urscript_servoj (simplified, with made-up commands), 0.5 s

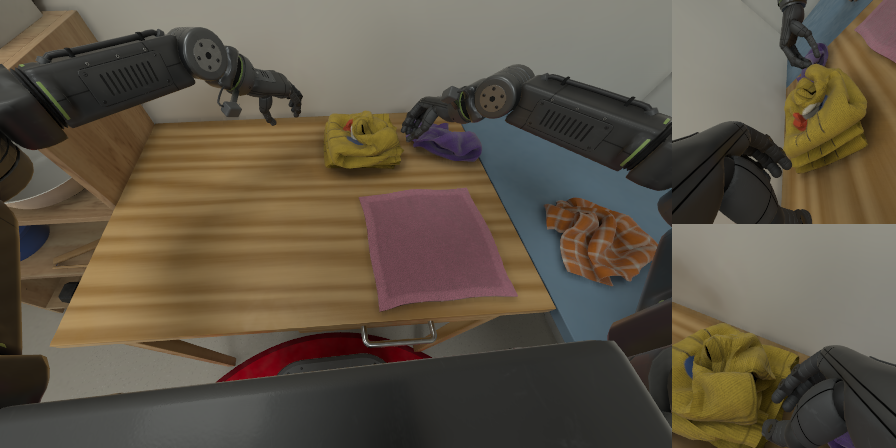R joints 83 60 -89 93 88 -39 40, 602 -223 874, -2 50 -87, 100 4 0, 16, tips 13 25 105, 18 53 106, 3 54 105, -11 54 102, -23 56 92. L joints 97 32 -101 78 110 -39 -34, 638 55 912, 24 -6 -97, -35 92 -15, 40, tips 12 -13 104, 18 -65 106, 4 -66 105, -10 -66 102, -23 -68 92. Torso joints 605. Base. Head -6 57. Camera 124 -8 1265, 54 -5 -84, -10 -100 0
right: servoj([1.4481, 1.0447, -1.5472, 1.6306, 1.5437, -0.6853, 0.7023])
right: rq_move(204)
right: set_thumb([0.013, 0.025, 0.105])
right: set_index([0.018, 0.053, 0.106])
right: set_middle([0.003, 0.054, 0.105])
right: set_ring([-0.011, 0.054, 0.102])
right: set_little([-0.023, 0.056, 0.092])
left: servoj([1.6977, 0.5522, -1.7642, 1.3589, 1.9283, -0.6730, -0.5871])
left: rq_move(129)
left: set_thumb([0.012, -0.013, 0.104])
left: set_index([0.018, -0.065, 0.106])
left: set_middle([0.004, -0.066, 0.105])
left: set_ring([-0.010, -0.066, 0.102])
left: set_little([-0.023, -0.068, 0.092])
set_torso([0.605])
set_base([0.000, 0.000, 0.0000])
set_head([-0.0996, 0.9997])

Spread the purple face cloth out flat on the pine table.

right: servoj([1.3964, 1.0549, -1.4884, 1.5307, 1.7324, -0.6738, 0.5092])
right: rq_move(205)
right: set_thumb([0.013, 0.024, 0.104])
right: set_ring([-0.011, 0.055, 0.102])
right: set_little([-0.023, 0.055, 0.092])
left: rq_move(128)
set_head([-0.1004, 0.9977])
